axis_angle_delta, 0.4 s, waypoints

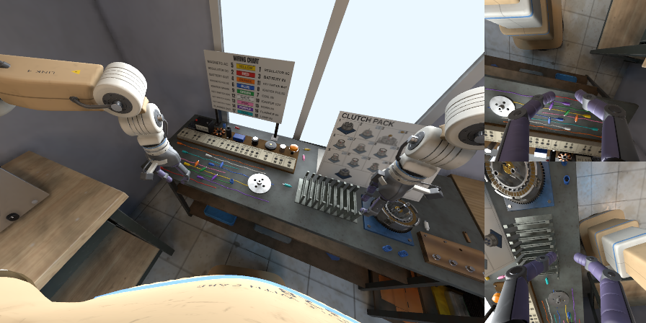R 362 -322 993, 0 0 -100, -92 38 0, 27, tips 0 -22 146, 0 22 146. L 365 271 995, 0 0 -100, -1 100 0, 31, tips 0 24 146, 0 -24 146. Base. Head 8 49. Camera 96 12 1442, 64 9 -76, 14 -99 0

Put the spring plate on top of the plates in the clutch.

right position: 0.0 0.1 0.0; rotation: 0.98 -0.20 -0.07 0.1; gripper: 2.8; thumb: 0.0 0.1 0.0; index: 0.0 0.0 0.0
left position: 0.0 0.1 0.0; rotation: 0.97 0.23 0.11 0.1; thumb: 0.0 -0.1 0.0
base: 1.1 7.5 2.5
head: -0.1 0.0
